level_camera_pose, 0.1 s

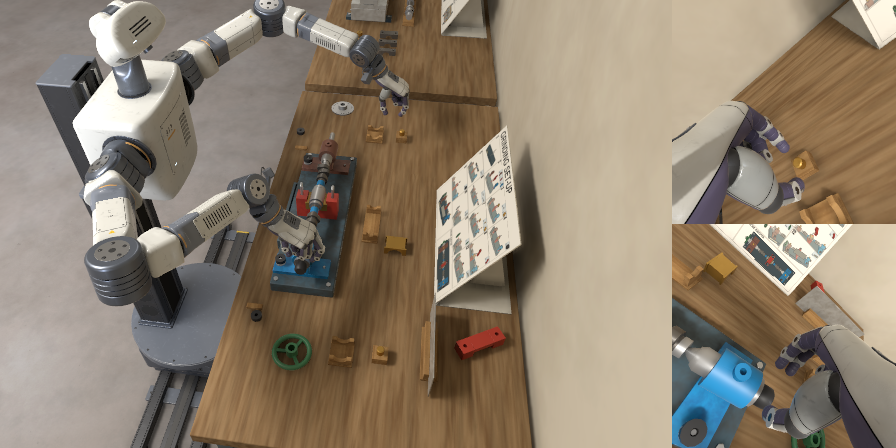R -85 1000 821, -1 100 -6, 99 0 -14, 43, tips 15 18 125, 23 76 125, 6 75 125, -10 41 66, -21 39 60. L 183 1017 1414, -1 100 1, -99 -1 15, 19, tips 15 -22 124, 15 -69 125, 6 -43 74, -10 -40 66, -21 -39 59. Base. Camera 1145, 0 74 68, 100 0 0
R479750455499600494599500486043t500500500i500500500m500500500r500500500l500500500 L546754604499600501401499515019t500500500i500500500m500500500r500500500l500500500 B500500500

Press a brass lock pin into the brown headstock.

R479750455499600494599500486042 L553761608500600501401500514017t500496500i500504499m500501501
